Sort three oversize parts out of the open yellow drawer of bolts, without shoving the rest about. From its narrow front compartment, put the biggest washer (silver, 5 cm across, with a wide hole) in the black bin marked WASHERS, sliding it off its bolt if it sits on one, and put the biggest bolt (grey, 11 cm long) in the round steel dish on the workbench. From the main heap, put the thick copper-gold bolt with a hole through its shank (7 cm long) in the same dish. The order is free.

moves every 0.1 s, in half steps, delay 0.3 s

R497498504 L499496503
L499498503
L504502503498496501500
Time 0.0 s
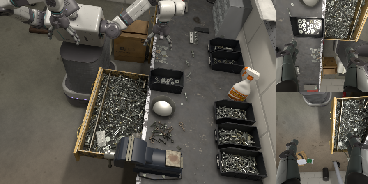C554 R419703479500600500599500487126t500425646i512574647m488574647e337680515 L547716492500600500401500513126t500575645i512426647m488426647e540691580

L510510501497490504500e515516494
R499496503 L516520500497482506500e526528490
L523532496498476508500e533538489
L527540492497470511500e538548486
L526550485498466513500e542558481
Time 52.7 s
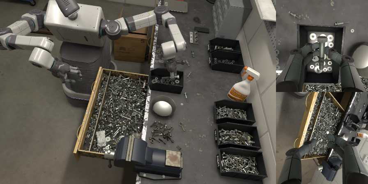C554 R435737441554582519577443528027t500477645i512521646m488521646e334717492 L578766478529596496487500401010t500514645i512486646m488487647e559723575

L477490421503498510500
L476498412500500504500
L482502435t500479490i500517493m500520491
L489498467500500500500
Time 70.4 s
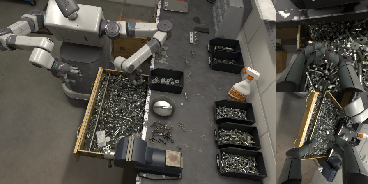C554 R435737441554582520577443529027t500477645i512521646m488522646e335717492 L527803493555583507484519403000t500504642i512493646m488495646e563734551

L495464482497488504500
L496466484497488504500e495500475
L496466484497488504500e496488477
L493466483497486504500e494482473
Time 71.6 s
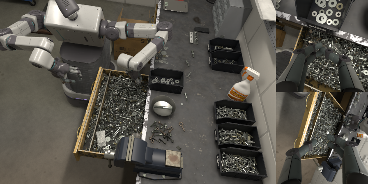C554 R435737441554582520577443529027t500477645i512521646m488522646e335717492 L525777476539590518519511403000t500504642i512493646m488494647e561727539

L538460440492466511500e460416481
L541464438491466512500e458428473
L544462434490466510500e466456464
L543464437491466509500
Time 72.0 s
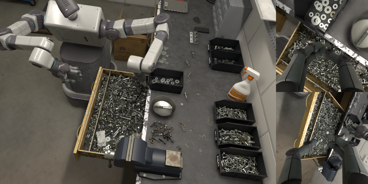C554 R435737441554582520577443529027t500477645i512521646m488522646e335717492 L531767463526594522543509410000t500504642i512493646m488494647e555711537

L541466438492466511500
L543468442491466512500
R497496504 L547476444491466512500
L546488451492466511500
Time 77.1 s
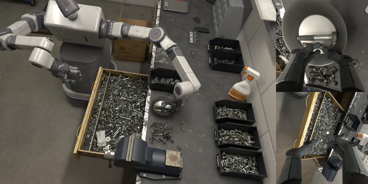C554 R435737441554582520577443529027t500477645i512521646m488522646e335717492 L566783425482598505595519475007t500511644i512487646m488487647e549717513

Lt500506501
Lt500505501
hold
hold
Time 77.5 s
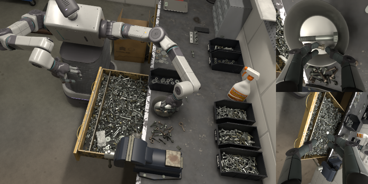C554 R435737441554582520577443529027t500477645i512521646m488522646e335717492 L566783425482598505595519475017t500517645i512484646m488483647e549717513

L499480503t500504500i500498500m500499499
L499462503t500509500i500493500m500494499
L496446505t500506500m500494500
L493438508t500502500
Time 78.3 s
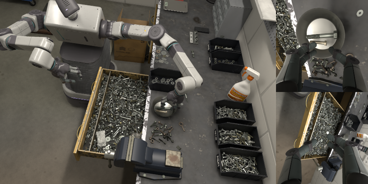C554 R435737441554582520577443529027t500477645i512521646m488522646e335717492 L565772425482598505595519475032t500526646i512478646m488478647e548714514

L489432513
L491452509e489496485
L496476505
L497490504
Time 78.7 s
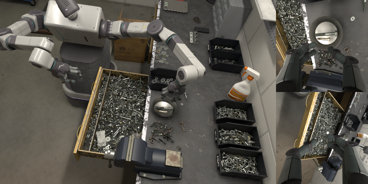C554 R435737441554582520577443529027t500477645i512521646m488522646e335717492 L563754427482598504595519475030t500524646i512477646m488477647e545707515

hold
hold
hold
hold
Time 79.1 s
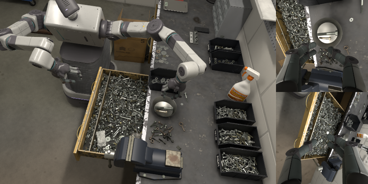C554 R435738441554582520577443529027t500477645i512521646m488522646e335717492 L563750428481598505595519475030t500524646i512477646m488477647e545706515

hold
hold
hold
hold
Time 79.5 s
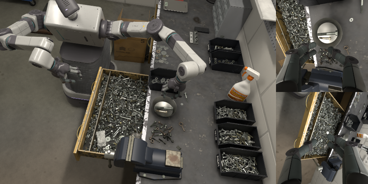C554 R435737441554582520577443529027t500477645i512521646m488522646e335717492 L563749428482598505595519475030t500524646i512477646m488477647e545706515

hold
hold
hold
hold
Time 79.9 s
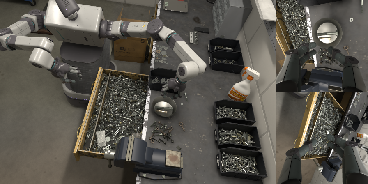C554 R435737441554582520577443529027t500477645i512521646m488522646e335717492 L563749428482598505595519475030t500524646i512477646m488477647e545706515

done
